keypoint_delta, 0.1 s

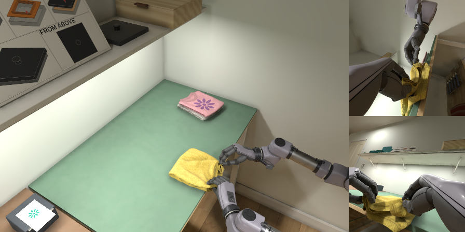R 220 890 821, -81 52 -27, -59 -76 28, 0, tips 16 47 121, 21 59 126, 5 57 125, -11 52 122, -29 53 109. L 168 912 714, -53 48 70, -29 67 -68, 0, tips 15 -45 122, 22 -60 125, 5 -60 125, -11 -53 122, -30 -54 109. Base. Camera 938, 0 61 79, 100 -1 0

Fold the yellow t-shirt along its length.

R502498500494494502495492502t503520490i499482493m500492497r500501500l500501500 L491491494516502511513499509t503480491i499516494m500509496r500500500l500499500
